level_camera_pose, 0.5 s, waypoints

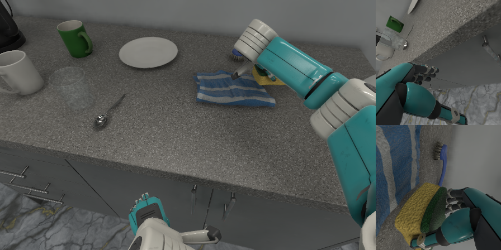R 209 298 436, 65 76 2, -2 -1 100, 53, tips 10 -5 82, 14 58 82, 3 58 82, -9 54 80, -18 53 72. L -50 369 89, 0 100 0, 41 0 -91, 63, tips 10 8 81, 14 -69 82, 3 -70 83, -8 -70 80, -19 -69 68. Camera 1285, 0 77 64, 100 0 0
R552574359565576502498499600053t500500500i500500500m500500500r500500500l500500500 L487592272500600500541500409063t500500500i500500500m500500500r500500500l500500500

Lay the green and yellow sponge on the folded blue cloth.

R530577361564576502498499600037t499505501i500496500m500499500r500498500l500501500
